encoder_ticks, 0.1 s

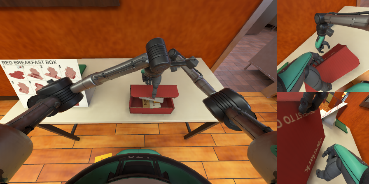R joints 57 18 -41 56 78 -85 -65, 556 -96 878, -10 0 -99, 5 100 -1, 29, tips 15 16 124, 15 77 125, 6 44 74, -10 40 66, -22 39 60. L joints 67 12 -67 112 40 -110 78, 392 -69 1013, -17 -1 -99, -99 3 17, 79, tips 15 0 124, 21 -94 125, 4 -94 125, -13 -94 122, -28 -95 107. Torso joints 300. Base. Head 0 48. Camera 109 0 1348, 62 0 -79, 0 -100 0
2697,2258,1578,2688,2935,1086,1303,29,15,16,124,15,77,125,6,44,74,-10,40,66,-22,39,60,2809,2186,1285,3324,2508,801,2931,79,15,0,124,21,-94,125,4,-94,125,-13,-94,122,-28,-95,107,300,0,0,2048,2049,2593

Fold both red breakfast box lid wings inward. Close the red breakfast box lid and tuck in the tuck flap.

2690,2261,1578,2696,2933,1092,1306,29,15,16,124,15,77,125,7,44,74,-10,40,66,-21,39,60,2820,2180,1272,3318,2516,799,2942,78,15,0,124,21,-93,125,4,-94,126,-13,-94,122,-28,-94,107,300,0,0,2048,2049,2593
